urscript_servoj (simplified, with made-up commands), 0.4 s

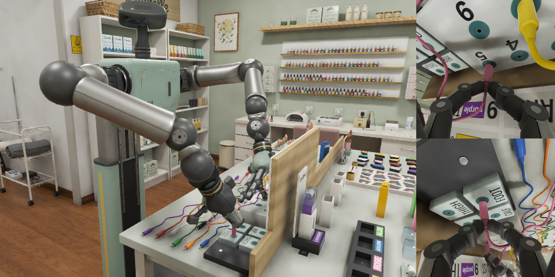R joints 98 54 -120 88 -38 27 -26, 605 -246 927, 14 56 -82, -94 35 7, 0, tips 0 -10 145, 23 98 133, 0 8 146, -23 98 133. L joints 101 9 -121 84 -32 -6 41, 661 -92 949, 42 -40 -81, 61 79 -8, 1, tips 0 11 144, 23 -97 134, 0 -7 146, -23 -96 135. Torso joints 765. Base. Camera 915 -890 1323, -51 83 -23, 85 53 1
right: servoj([1.7086, 0.9426, -2.0889, 1.5420, -0.6633, 0.4684, -0.4529])
right: rq_move(254)
right: set_thumb([0.000, -0.010, 0.145])
right: set_index([0.023, 0.098, 0.133])
right: set_middle([0.000, 0.008, 0.146])
right: set_ring([-0.023, 0.098, 0.133])
left: servoj([1.7589, 0.1554, -2.1115, 1.4715, -0.5556, -0.1112, 0.7237])
left: rq_move(254)
left: set_thumb([0.000, 0.011, 0.144])
left: set_index([0.023, -0.097, 0.134])
left: set_middle([0.000, -0.007, 0.146])
left: set_ring([-0.023, -0.096, 0.135])
set_torso([0.765])
set_base([0.000, 0.000, 0.0000])

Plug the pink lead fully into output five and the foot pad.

right: servoj([1.6734, 0.9337, -2.0938, 1.5106, -0.6404, 0.4735, -0.4715])
right: rq_move(255)
right: set_thumb([0.000, 0.007, 0.136])
right: set_index([0.023, 0.088, 0.141])
right: set_middle([0.000, -0.018, 0.132])
right: set_ring([-0.023, 0.089, 0.140])
left: servoj([1.7268, 0.1445, -2.1210, 1.4365, -0.5385, -0.1103, 0.7031])
left: rq_move(255)
left: set_thumb([0.000, -0.005, 0.136])
left: set_index([0.023, -0.088, 0.140])
left: set_middle([0.000, 0.018, 0.132])
left: set_ring([-0.023, -0.090, 0.139])
set_base([0.000, 0.000, -0.0002])
